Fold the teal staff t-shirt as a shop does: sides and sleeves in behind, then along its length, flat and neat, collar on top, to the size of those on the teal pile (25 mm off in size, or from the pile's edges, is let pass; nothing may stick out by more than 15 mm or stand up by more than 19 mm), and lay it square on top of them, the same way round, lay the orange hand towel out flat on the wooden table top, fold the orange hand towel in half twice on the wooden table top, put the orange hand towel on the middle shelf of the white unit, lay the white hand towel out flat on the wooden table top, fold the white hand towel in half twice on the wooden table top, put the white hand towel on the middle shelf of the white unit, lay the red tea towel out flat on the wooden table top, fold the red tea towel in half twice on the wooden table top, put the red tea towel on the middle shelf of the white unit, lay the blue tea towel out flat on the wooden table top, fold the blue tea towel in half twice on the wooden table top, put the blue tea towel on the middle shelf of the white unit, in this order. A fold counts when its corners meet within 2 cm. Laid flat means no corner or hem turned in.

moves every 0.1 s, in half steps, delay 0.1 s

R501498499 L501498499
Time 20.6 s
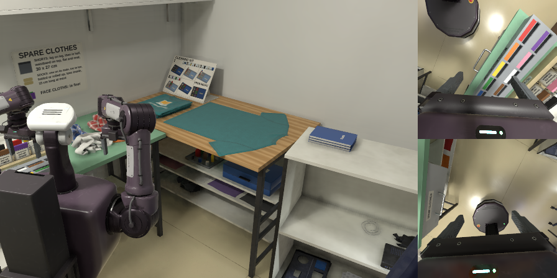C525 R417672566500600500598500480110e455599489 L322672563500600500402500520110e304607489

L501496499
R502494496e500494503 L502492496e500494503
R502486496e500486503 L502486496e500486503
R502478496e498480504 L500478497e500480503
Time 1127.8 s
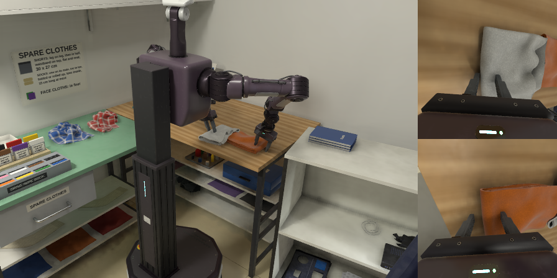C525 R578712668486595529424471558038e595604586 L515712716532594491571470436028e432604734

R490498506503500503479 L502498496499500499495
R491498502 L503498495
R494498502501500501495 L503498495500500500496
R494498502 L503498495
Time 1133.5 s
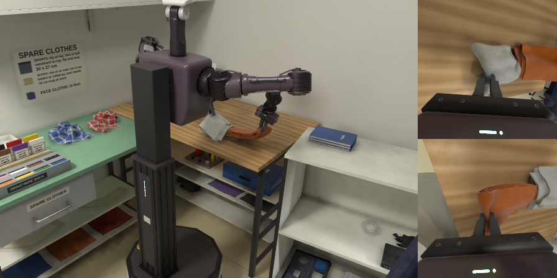C525 R578686668484594530424469558009e594594577 L515686716532594490570469436010e423592732

hold
hold
hold
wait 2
B497499500
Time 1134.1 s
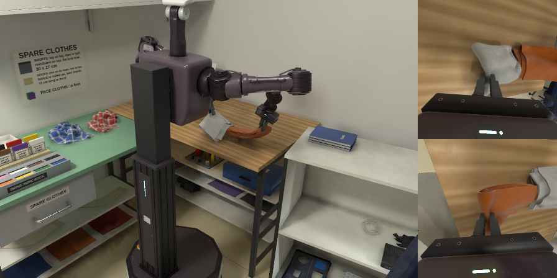C525 R578685668484594530424469558009e594594577 L515685716532594490570469436010e423592732

B490497500
B479494499
B468490499
R496494490 B459487498
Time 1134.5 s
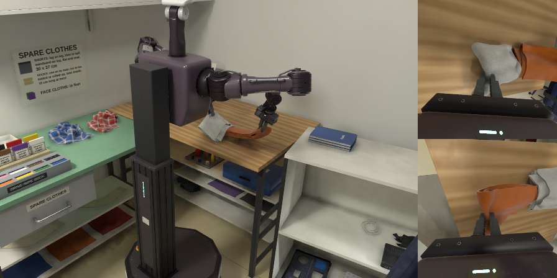C525 R576686663484594529424470558009e590594568 L513686711532594489570469436010e419592724

L496494493 B451485498
B444483498
B440482498
B439481497
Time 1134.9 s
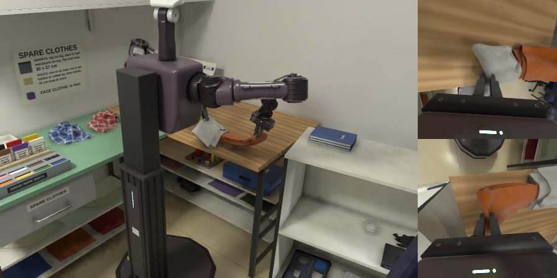C525 R567685639485594530425469558009e580594545 L503685688532594490570469435010e410592702

B439481497
B441482498
B444483498
B450485498
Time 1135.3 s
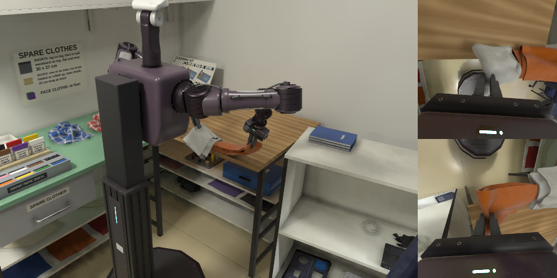C525 R555685610485594530425469559009e569594519 L492685659532594489569469435010e401592677

B458487498
B467490499
B477493499
B488496500
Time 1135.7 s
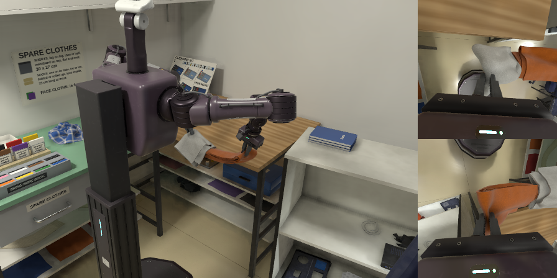C525 R548685594485594530425469559009e562594504 L486685644532594489569469434010e395592663

B497497500
B499491499
B498482498
L499494490503500500500 B496472497
